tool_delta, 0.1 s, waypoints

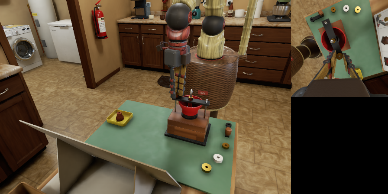R 103 367 650, 0 100 0, -69 0 -73, 24. Camera 1399, -3 51 86, 100 5 0

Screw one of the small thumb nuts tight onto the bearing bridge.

R500500500500500532495
